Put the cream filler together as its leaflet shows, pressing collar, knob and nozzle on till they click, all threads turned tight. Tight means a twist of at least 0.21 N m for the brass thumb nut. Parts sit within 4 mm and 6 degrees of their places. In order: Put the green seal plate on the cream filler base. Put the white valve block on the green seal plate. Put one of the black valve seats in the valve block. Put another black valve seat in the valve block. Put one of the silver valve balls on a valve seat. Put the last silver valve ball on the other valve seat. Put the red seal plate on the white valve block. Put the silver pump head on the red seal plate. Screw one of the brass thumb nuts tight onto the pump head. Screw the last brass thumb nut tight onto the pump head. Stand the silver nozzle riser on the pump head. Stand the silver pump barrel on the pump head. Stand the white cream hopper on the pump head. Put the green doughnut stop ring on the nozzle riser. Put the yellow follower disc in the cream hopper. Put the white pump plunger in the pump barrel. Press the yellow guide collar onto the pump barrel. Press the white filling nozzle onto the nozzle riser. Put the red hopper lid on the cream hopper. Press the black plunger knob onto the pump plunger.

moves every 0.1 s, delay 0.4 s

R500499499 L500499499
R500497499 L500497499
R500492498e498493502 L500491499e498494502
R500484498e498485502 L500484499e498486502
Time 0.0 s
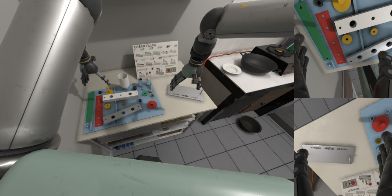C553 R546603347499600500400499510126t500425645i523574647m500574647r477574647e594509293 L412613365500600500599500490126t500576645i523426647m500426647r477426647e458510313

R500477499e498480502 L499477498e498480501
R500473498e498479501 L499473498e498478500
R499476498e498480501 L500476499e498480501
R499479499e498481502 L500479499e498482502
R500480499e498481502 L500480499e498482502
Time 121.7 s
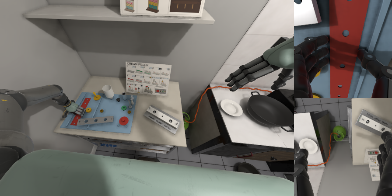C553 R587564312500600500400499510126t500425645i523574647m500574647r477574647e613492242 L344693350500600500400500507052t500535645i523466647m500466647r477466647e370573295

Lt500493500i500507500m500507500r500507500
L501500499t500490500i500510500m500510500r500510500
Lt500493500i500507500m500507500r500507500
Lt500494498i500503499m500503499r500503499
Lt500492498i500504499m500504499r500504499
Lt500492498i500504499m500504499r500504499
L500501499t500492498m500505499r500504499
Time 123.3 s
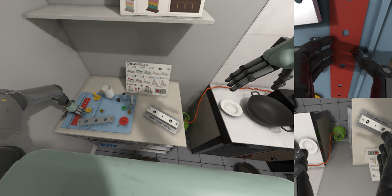C553 R587564312499600500400499510126t500425645i523574647m500574647r477574647e613492242 L343693350500600501400500507035t500526644i523474646m500474646r477474646e369573296

L513458496500498500500
L524460494500496500500
L535469492500493500500
L545480490500491499500
L551489489499490499500
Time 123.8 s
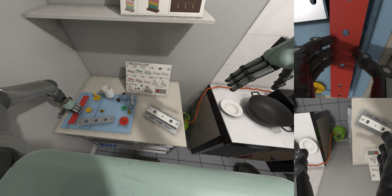C553 R587564312500600500400500510126t500425645i523574647m500574647r477574647e614492241 L345681350500600501400500506034t500526644i523474646m500474646r477474646e365566291

L553494489499490500500e500496500
L553495488500490500500e501496502
L553495488500490500500
L552495488500490499500
L553495488500490499500
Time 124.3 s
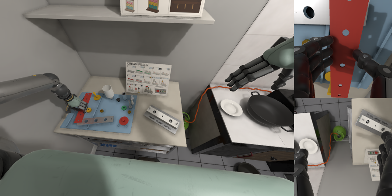C553 R587564312500600500400500510126t500425645i523574647m500574647r477574647e614492242 L364669346500600501400500493034t500526644i523474646m500474646r477474646e358558282

L552495489500489499500
L553495490500489500500e514500522
L553495492500490500500
L553495494500490499500
L554495494499489499500
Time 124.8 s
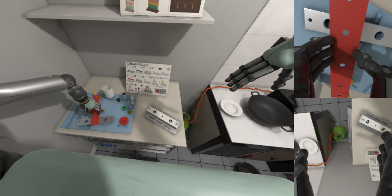C553 R587564312500600500400500510126t500425645i523574647m500574647r477574647e613492242 L396667340500600501404500472034t500526644i523474646m500474646r477474646e360558285

L553495496500489500500
L553495498500490500500e532503532
L553495499500490499500e535502531
L553495500500489500500e538504530
L553495501500489500500e542504529
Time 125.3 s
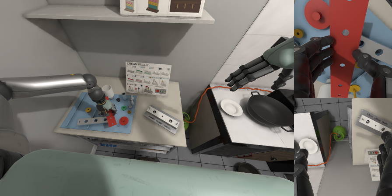C553 R587564312500600500400500510126t500425645i523574647m500574647r477574647e613492242 L425664337500600501412500453034t500526644i523474646m500474646r477474646e369559298

L553495503500489500500
L554494504501489499500e548498525
L553495503501489499500e549495522
L552495503501489500500e552498519
L551495503500489500500e551498515
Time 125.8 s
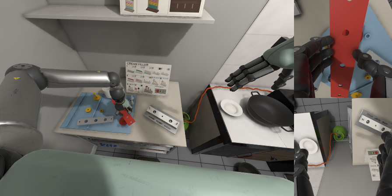C553 R587564312500600500400499510126t500425645i523574647m500574647r477574647e613492242 L454662337500600501423500436034t500526644i523474646m500474646r477474646e388561314

L550496503500490499500e551492512
L542503503501491500500e545499507
L534516502501493500500e539511503
L520523501500496499500
L507522500
